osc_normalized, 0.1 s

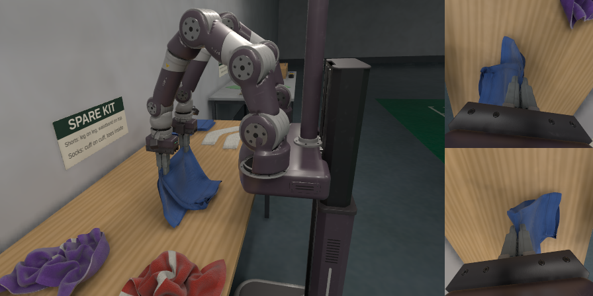R 407 -101 979, 8 0 -100, -100 1 -8, 7. L 410 89 979, 8 0 -100, 100 -1 8, 7. Base. Camera -4 873 1401, 23 -90 -38, -97 -23 -5

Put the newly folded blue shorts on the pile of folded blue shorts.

[-0.010, 0.003, 0.071, -0.002, -0.019, -0.001, 0.90, -0.007, 0.003, 0.067, -0.008, -0.026, 0.002, 0.91, 0.000, 0.000, 0.000]
